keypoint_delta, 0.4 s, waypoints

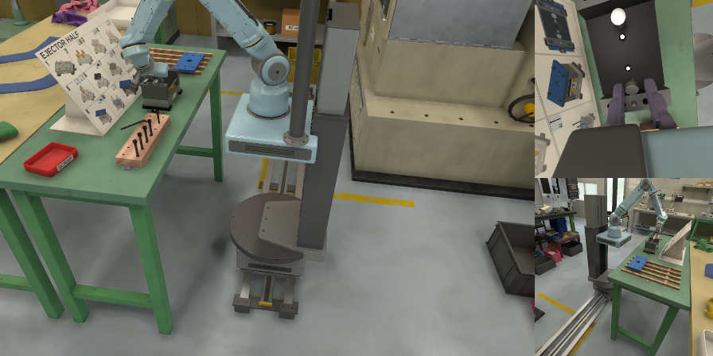R -400 666 1382, 7 84 54, 99 0 -13, 26. Base. Camera 1597, 3 63 78, 100 -4 0

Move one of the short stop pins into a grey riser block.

R500500500507500499493500501 B500500500
